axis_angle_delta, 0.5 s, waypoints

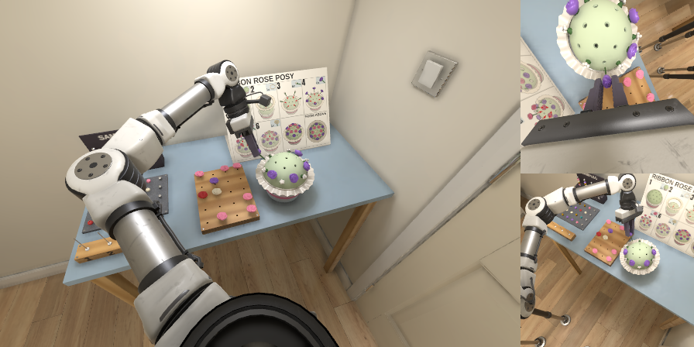R 762 8 939, -26 -36 -90, -96 2 27, 17. Base. Camera 250 -1 1376, 69 -1 -72, -1 -100 0

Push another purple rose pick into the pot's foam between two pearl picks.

position: -0.2 -0.5 -0.5; rotation: -0.99 0.13 0.09 2.8; gripper: 1.5
base: 0.0 0.0 0.0
